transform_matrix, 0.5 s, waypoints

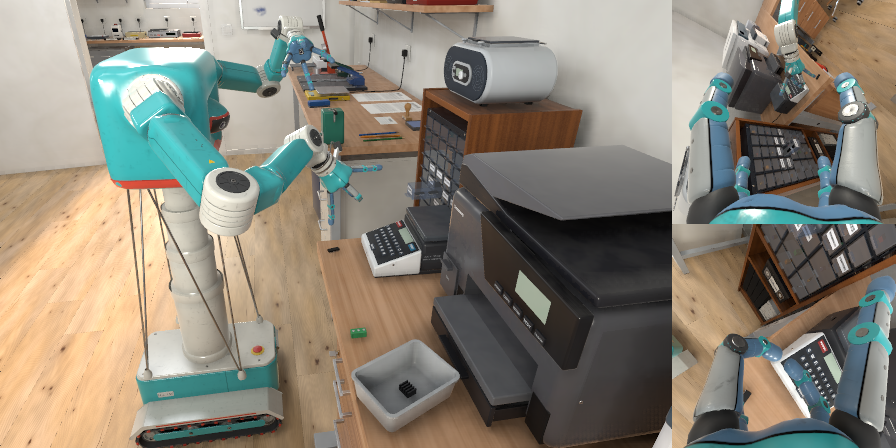R 481 -245 119, 63 20 -76, 30 -95 0, 8, tips 0 -12 111, 95 0 110, 0 10 111, -91 0 113. L 399 89 394, 15 -88 -44, -97 -6 -22, 126, tips 0 73 123, 73 0 123, 0 -73 123, -73 0 123. Camera 267 -1252 578, 14 88 -46, 99 -16 0
right matrix: 0.720 0.301 0.625 0.481 0.228 -0.953 0.197 -0.245 0.656 0.001 -0.755 0.119; gripper: 0.008; thumb: 0.000 -0.012 0.111; index: 0.095 0.000 0.110; middle: 0.000 0.010 0.111; ring: -0.091 0.000 0.113
left matrix: -0.173 -0.973 0.154 0.399 -0.465 -0.057 -0.884 0.089 0.868 -0.224 -0.442 0.394; gripper: 0.126; thumb: 0.000 0.073 0.123; index: 0.073 0.000 0.123; middle: 0.000 -0.073 0.123; ring: -0.073 0.000 0.123

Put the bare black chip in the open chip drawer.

right matrix: 0.762 0.233 0.604 0.398 0.186 -0.972 0.141 -0.295 0.620 0.005 -0.784 0.045; gripper: 0.036; thumb: 0.000 -0.025 0.111; index: 0.096 0.000 0.109; middle: 0.000 0.025 0.111; ring: -0.096 0.000 0.109
left matrix: -0.174 -0.973 0.155 0.399 -0.465 -0.058 -0.883 0.089 0.868 -0.225 -0.442 0.394
